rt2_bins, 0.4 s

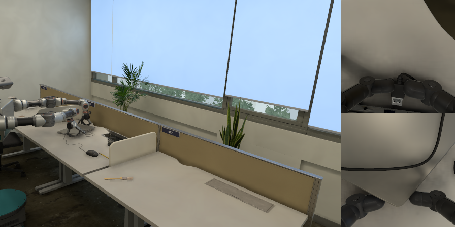R 624 157 12, 27 2 -96, 96 9 27, 26, tips 0 -24 130, 23 90 140, 0 20 131, -23 90 140. L 727 515 4, 5 18 -98, 77 -63 -8, 8, tips 0 15 128, 23 -78 145, 0 -11 129, -23 -89 139. Base. Camera 667 -2303 861, 33 91 -24, 95 -32 7

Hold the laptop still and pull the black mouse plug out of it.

0 128 127 133 128 127 128 234 128 129 128 128 126 129 128 128 128 128 126 129 128 128 128 128 128 128 255 128 128 128 128 128 128 128 128 128 128 128 128 128 128 128
